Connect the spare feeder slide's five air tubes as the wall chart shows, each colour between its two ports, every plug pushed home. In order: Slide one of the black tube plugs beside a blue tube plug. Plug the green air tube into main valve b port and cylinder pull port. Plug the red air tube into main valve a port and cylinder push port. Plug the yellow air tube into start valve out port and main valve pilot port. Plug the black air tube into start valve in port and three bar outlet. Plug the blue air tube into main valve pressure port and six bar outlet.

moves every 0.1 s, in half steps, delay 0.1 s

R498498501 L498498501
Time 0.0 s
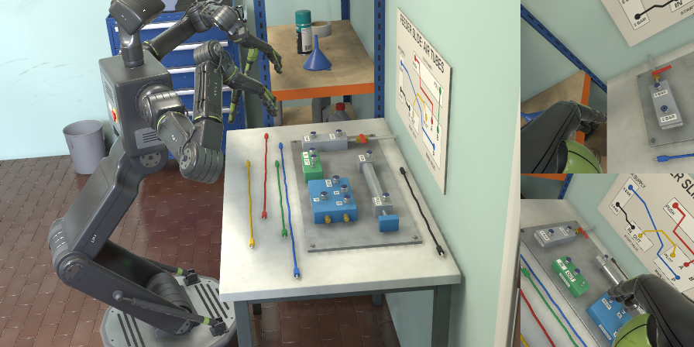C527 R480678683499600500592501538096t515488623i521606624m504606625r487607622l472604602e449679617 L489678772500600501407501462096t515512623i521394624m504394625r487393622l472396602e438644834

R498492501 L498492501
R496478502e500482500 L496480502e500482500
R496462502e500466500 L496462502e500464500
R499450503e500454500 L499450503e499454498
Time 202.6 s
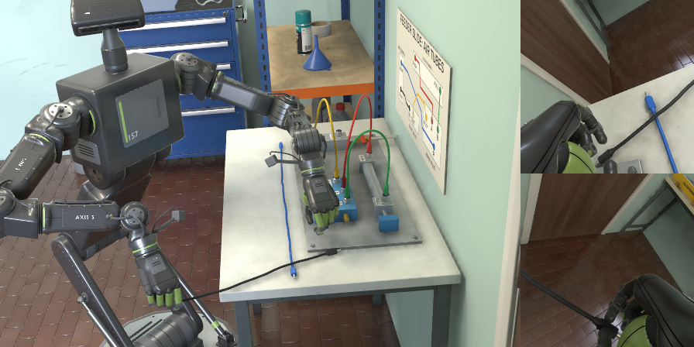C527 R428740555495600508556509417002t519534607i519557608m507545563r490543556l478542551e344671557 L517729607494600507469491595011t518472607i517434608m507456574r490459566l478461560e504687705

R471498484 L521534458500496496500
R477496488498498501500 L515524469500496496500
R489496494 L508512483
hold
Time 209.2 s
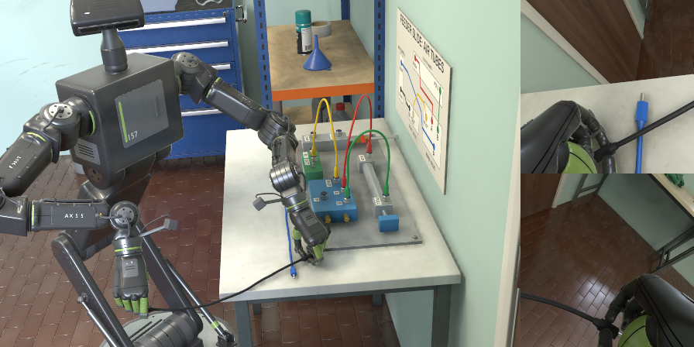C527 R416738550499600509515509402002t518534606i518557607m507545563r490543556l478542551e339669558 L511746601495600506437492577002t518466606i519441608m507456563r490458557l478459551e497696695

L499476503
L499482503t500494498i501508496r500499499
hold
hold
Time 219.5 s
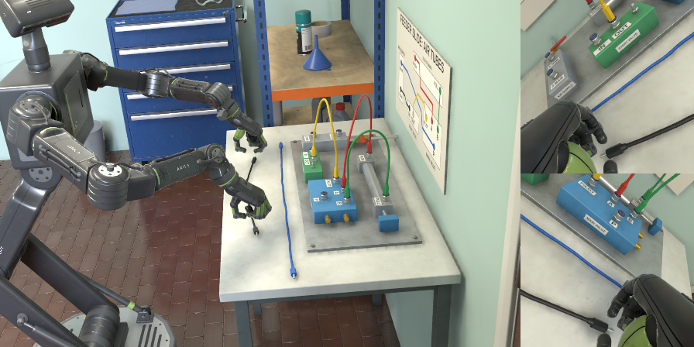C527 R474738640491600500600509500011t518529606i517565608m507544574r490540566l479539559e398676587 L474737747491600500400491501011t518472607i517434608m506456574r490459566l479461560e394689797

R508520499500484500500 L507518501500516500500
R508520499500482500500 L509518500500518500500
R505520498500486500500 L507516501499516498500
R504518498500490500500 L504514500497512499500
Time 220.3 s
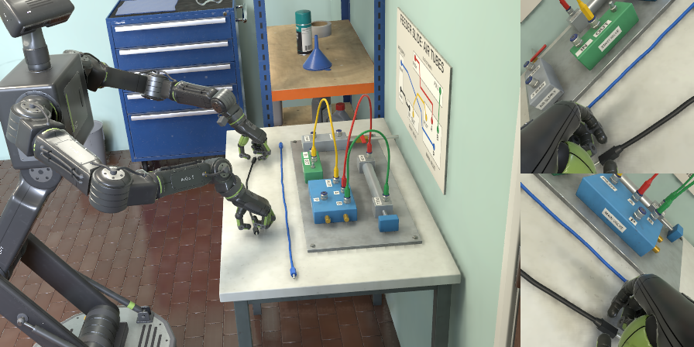C527 R477746640491600499598509515011t518529606i517565608m507544574r490540566l479539559e399679589 L477744747491600501402491518011t517472607i517434608m506456574r490459566l479461560e394691796

R497506499 L498508501
hold
R497500499
hold
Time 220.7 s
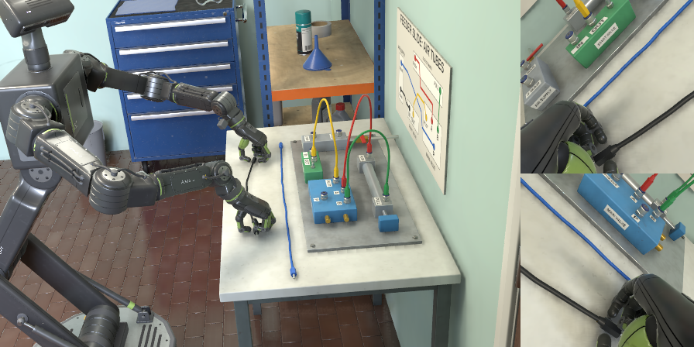C527 R477748640491600499598509515011t518529606i518565607m507544574r490540566l479539559e399680589 L477746747492600501402492518011t517472607i518434608m506456574r490459566l479461560e394692796

Ri500500501
hold
Rt500505500i501496500 Lt500496500i500505501
Ri501495500
R498500501 Lt500496500i501505500
Rt500502500i500496501 Li501506500
Rt500499500i500496501 Lt500498500
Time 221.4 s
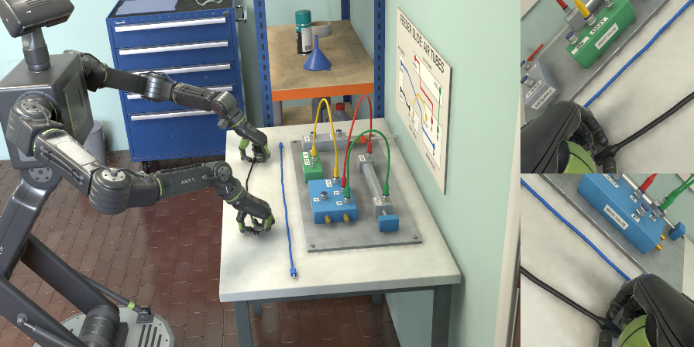C527 R477748640491600499599509515005t518533606i519561607m507544574r490540566l479539559e399680589 L477746747492600501402492518005t518468607i518438608m506456574r490459566l479461560e394692796

Ri500500499r500500499 Lt500503500i500501500
Rt500501498i500498498m500500498r500500498l500500499 Lt500500498i500501498r500500499
Rt501505497i501497497m500500497r500500497l500500497 Lt500497497i500503497m500500497r500500497l500500497
Rm500500497r500500497 Lt501494497i501505497l501500497
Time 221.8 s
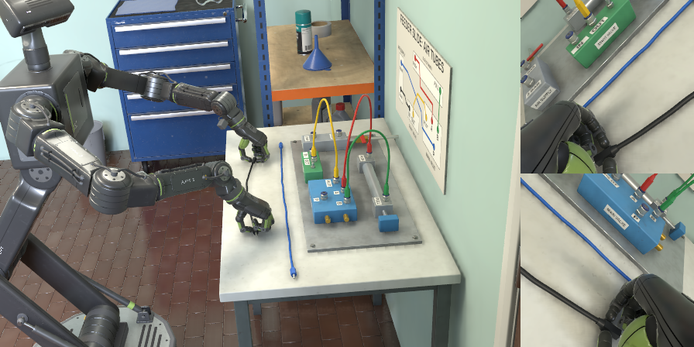C527 R477748640491600499599509515005t518532606i518559607m507544574r490540566l479539559e399680589 L477746747492600501402492518005t517469606i519441607m506456574r490459566l479461560e394692796

Rt501505499i501495499m500500497r500500497l501501498 Lt501496499m500500497r500500497
Rt500504499m500500497r500500497l501501498 Lt501496499i501506499m500500497r500500497l501499498
Rt500505499m500500497r500500497l501501498 Lt500496499m500500497l501500498
Ri500494498m500500497r500500497l500500498 Lt500495498m500500497r500500497l500500498
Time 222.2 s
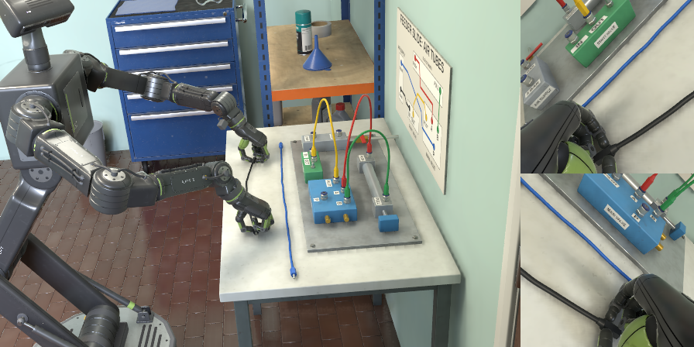C527 R477748640491600499599509515002t518534606i519558607m507544569r490540562l479540555e399680589 L477746747491600501402491518002t518466606i519442607m506456570r490459562l479460556e394692796

Rm500500497r500501497l500500498 Lm500500497l500500498
Rt501506498i501494498m500500497l500500498 Li501506497m500500497r500499497l500500498
hold
Rm500501498r500501498l500501498 Lm500500497r500499498l500499498
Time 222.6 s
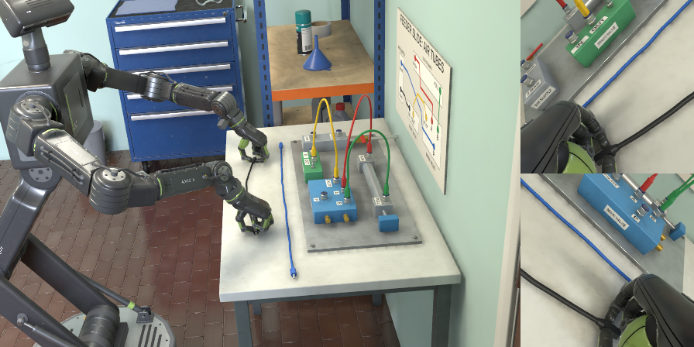C527 R477748640491600499599509515002t518534606i518558607m507544566r490541558l479541553e399680589 L477746747491600501402491518001t518466606i519443608m506456566r490459559l479460553e394692796

hold
R497500499496498500500 L497500499504500498500
R498498501488498499500i501494497m500500499r500501499 L497498499512500497500m500499499r499499499l500499499
R498498501481498497500 L497496499520502496500
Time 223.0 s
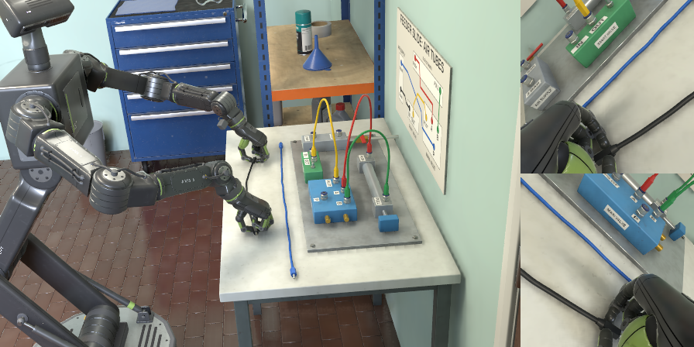C527 R477748640491600497598509515002t518534606i518558608m507545564r490542557l478542551e399680589 L477746747492600502402492518001t518466606i519443607m506456563r490458557l478459552e394692796

R496496502472498495500 L497496499528504494500
R496496502467498495500e525490526 L498496496533504495500
R497496503465496494500 L498496496534502494500
R499496503465496494500 L498496496536502493500
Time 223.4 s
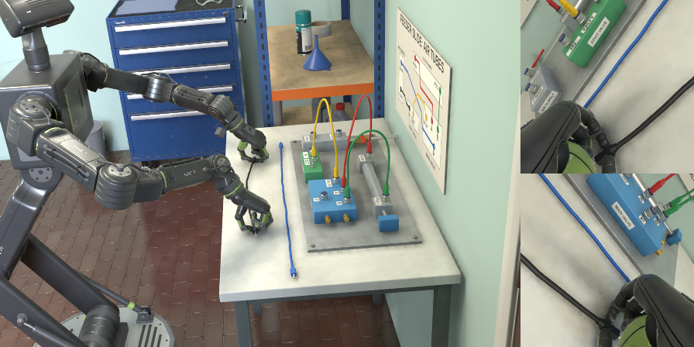C527 R477747639494598479598509515002t518534606i518557607m507545563r490543556l478542551e402678593 L477745748496598521402492518002t518466606i519443607m506455562r490458556l478458551e397692793

R499498503464498492500 L497498497536504493500
R496498502462498493500 L497498499536504493500e523496473
R496498502463498494500 L499498498536502493500
R496500502465496494500 L499500498536502493500
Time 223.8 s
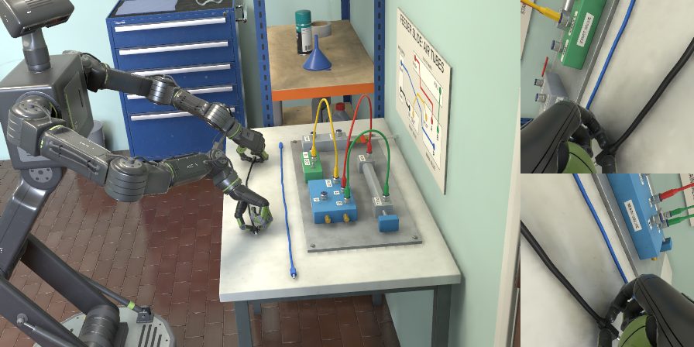C527 R477746639500588453599508515003t518534607i518558608m507545563r490543556l478542551e407678600 L477745748502589546402492518002t518466606i519443607m506455562r490458556l478458551e401692788

R498500501465496494500 L497500499536504493500
R498500501465498494500 L497500499536504493500
R498500501467498495500 L497502499533502495500
R496500502473498494500 L498500501526502495500
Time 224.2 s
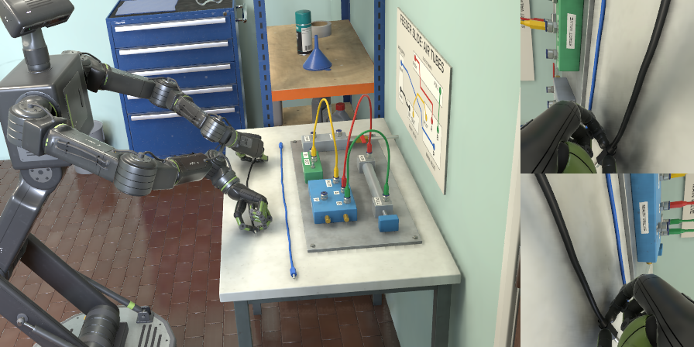C527 R477746638505573432599508515003t518534607i518558608m507545563r490543556l478542551e411679608 L477744749508573568402493518002t518466606i519442608m506455562r490458556l478458551e404693781

R497500499479498496500 L498500501520502496500
R497500499486500497500 L498502501514500498500
hold
L498498501502500499500
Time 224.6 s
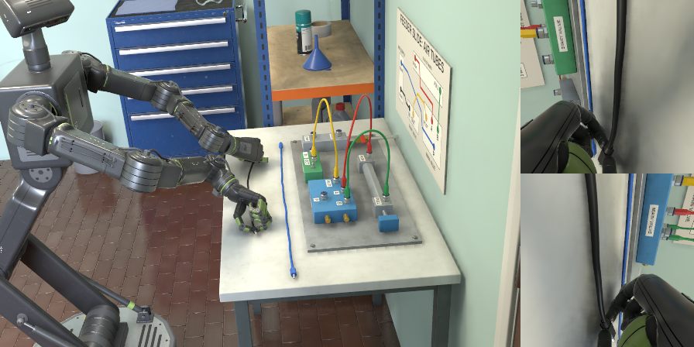C527 R477746638508561421599507515003t518533607i518558608m507545563r490543556l478542551e412681613 L477744749510561579402493518002t518466606i519442608m506455562r490458556l478458551e406694777

hold
R498498501
hold
hold
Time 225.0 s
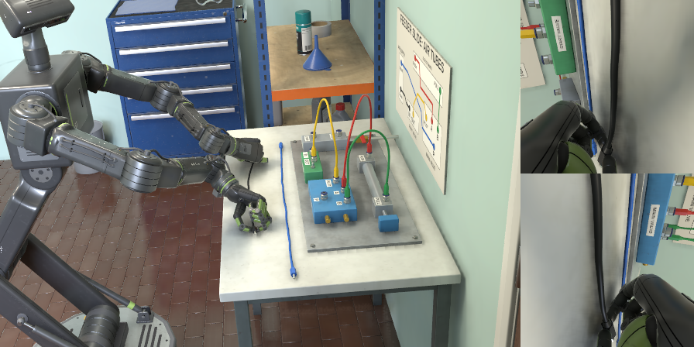C527 R477746638508560421599507515003t518533607i518557608m507545563r490543556l478542551e412681613 L477744749510560579402494518002t518466606i519443607m506455562r490458556l478458551e406694777

hold
hold
Rt499506497
hold
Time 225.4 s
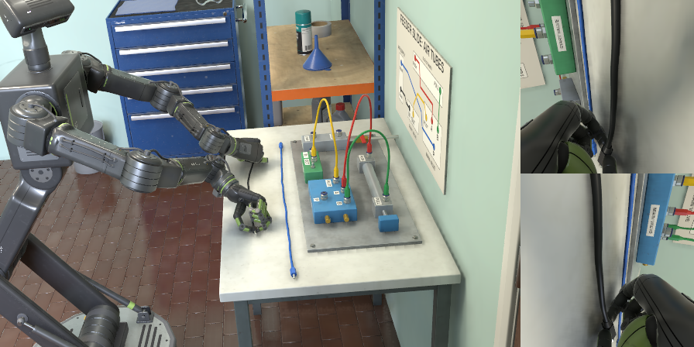C527 R477746638508560421599507515003t518533607i518557608m507545563r490543556l478542551e412681613 L477744749510560579402494518002t518466606i519443607m506455562r490458556l478458551e406694777

hold
hold
hold
hold
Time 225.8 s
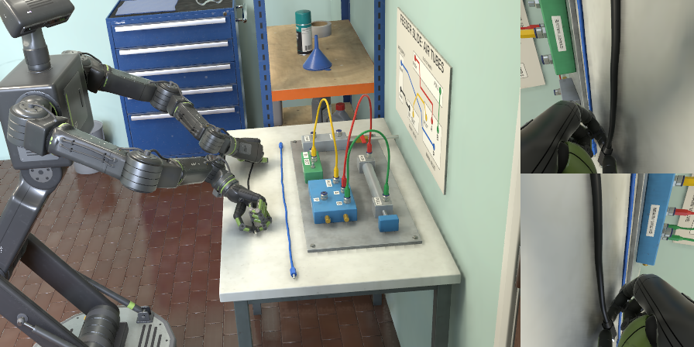C527 R477746638508560421599507515003t517533607i518557608m507545563r490543556l478542551e412681613 L477744749510560579402494518002t518466606i519443607m506455562r490458556l478458551e406694777

hold
hold
Rt501511494i502490494m500500501r500500501l500500501 Lt500491495i502510494m500500501l500500501
Rt502517490i503485490 Lt501485492i503515490
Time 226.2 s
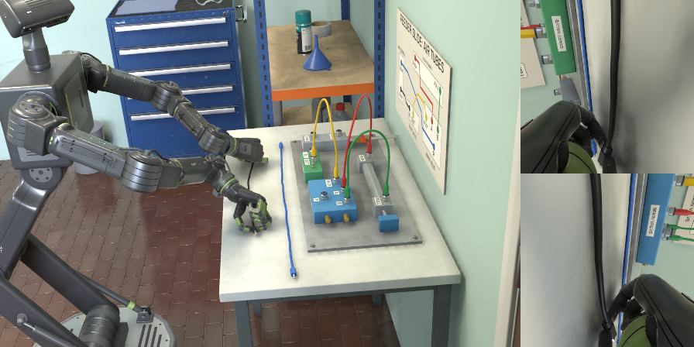C527 R477746638508560421599507515003t517533607i518557608m507545563r490543556l478542551e412681613 L477744749510560579402494518002t518466606i519443607m506455562r490458556l478458551e406694777

R497496499t502519489i504484489r499500500e503492503 L497496499t501483491i503517489
R500486500507504495500t501514492i502487492m500500499r499501499 L497488499493498499500t501482491i503518489r500499500l501500500
R501472502515512489500t500509496i501491495m500501498r500501498l500500499 L499478498485496496500l501500499
R498462501524520481500t500507497i500492496 L501468497477492493500t501482490r500499499
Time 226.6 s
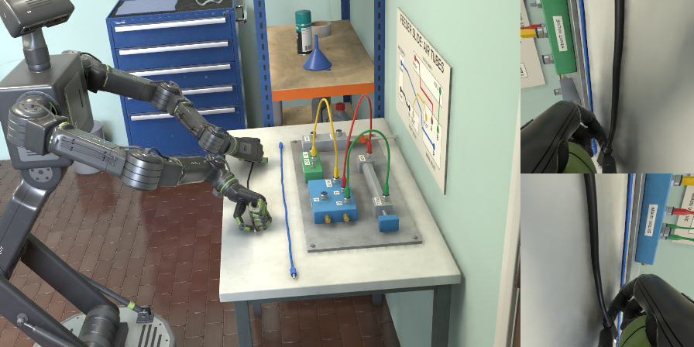C527 R477745638508562422599505514001t518535606i520557608m507545564r490543557l478542551e413680613 L477743749510562578402494517001t518466606i519443608m506455563r490457556l478458552e406693777

R499456503531524476500t501507497 L500462496472488490500
R500456504534528474500i502491495 L502460490465486489500e497488519
R501458506536530471500t502508496m500500501 L505464487460486489500
R500460504536532471500t501509496 L507464486458486490500
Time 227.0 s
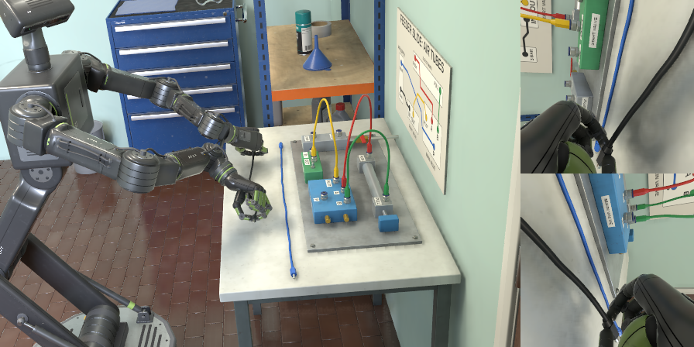C527 R478737639507576436599488496002t517535606i518557608m507546562r490543555l478542550e411678608 L478737747509577564401503510001t517465606i519443608m506455563r490457556l478458551e404691782

R500462504536532471500i502490494 L505464487458486490500
R501464506536532471500 L506466484460486489500
R501464506536532471500t502510495e495506493 L508468479460486489500
R501466506535532470500e497506497 L514468472458488488500
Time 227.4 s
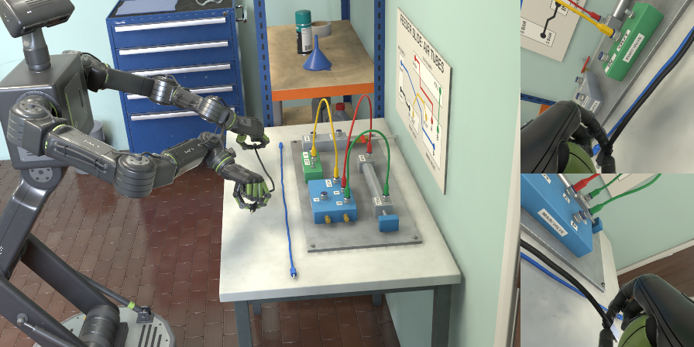C527 R478730641512589456590472467002t517535606i519557608m507546563r490543555l478542550e410680606 L480730743510592538401512497001t517465606i519443608m506455563r490457556l478458551e402691785

R503470507533532470500i502489493e499508503 L518468466457490491500
R506474508533534470500t501511495e500512509 L522472460457490491500
R506474508533534470500 L524474455457490491500t503483491i504518487m500500499
R504472509533534470500i501488493 L526472454457492491500
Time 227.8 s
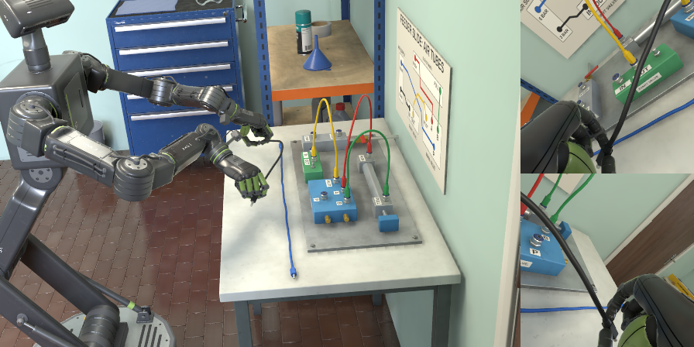C527 R480723644525594476571466439002t518535606i520557608m507546563r490543555l478542550e409681605 L484725735515599508403516484001t517465606i519443608m506455563r490457556l478458551e402693785

R504474509532534473500t501512494 L525474452458492490500
R504478509531536471500i501488492 L526478449457492491500e505512481
R507482510530536469500t502513493i503487491 L527480447457492491500
R512490512530536469500i501486491 L527486442456494493500
